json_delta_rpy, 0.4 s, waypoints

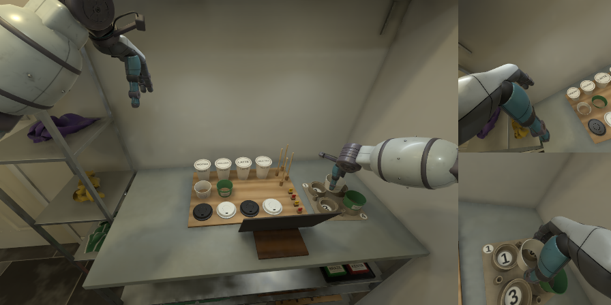R 709 -600 117, -1 0 -100, 66 -75 0, 75, tips 21 10 153, 34 106 155, 9 105 154. L 743 196 562, 0 0 -100, -100 0 0, 119, tips 22 14 152, 30 -130 154, 6 -130 154. Base. Camera 140 -10 746, 81 -10 -58, -12 -99 0

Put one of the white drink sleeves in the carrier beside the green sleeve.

{"right": {"position": {"x": 25.9, "y": -66.7, "z": -10.1}, "rotation": {"roll": -0.1, "pitch": -0.5, "yaw": -0.5}, "thumb": {"thumb_x": -0.3, "thumb_y": 0.3, "thumb_z": 0.0}, "index": {"index_x": 0.1, "index_y": -0.1, "index_z": 0.0}, "middle": {"middle_x": 0.0, "middle_y": -0.2, "middle_z": -0.1}}, "left": {"position": {"x": -0.1, "y": -0.3, "z": 0.4}, "rotation": {"roll": -0.2, "pitch": 0.0, "yaw": 0.0}}, "base": {"forward": 0.0, "left": 0.1, "turn_left": 0.0}}
